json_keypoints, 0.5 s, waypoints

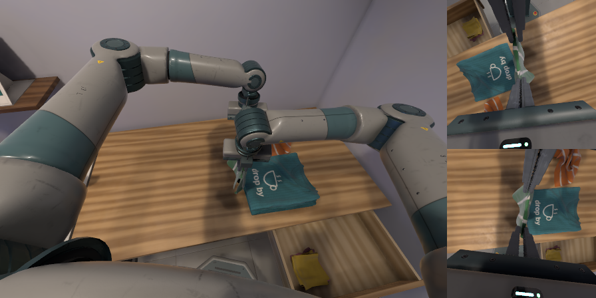R 466 5 1120, 21 2 -98, 10 -99 0, 10. L 583 16 1118, -13 -1 -99, -11 99 1, 3. Base. Head 10 52. Camera 133 15 1649, 60 11 -79, 17 -98 0
{"right": {"points": [440.2, 2.9, 1237.4, 464.1, 19.9, 1120.1, 467.2, -9.7, 1120.2]}, "left": {"points": [598.7, 16.5, 1237.3, 581.4, 26.9, 1118.4, 583.8, 4.2, 1118.3]}, "base": [0.0, 0.0, 0.000], "head": [0.174, 0.909]}

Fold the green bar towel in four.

{"right": {"points": [439.1, 1.6, 1237.1, 463.0, 16.6, 1119.8, 465.7, -8.6, 1119.9]}, "left": {"points": [598.6, 14.9, 1237.0, 582.0, 23.9, 1118.1, 584.2, 4.0, 1118.0]}, "base": [-23.2, -62.2, -0.306], "head": [0.174, 0.908]}
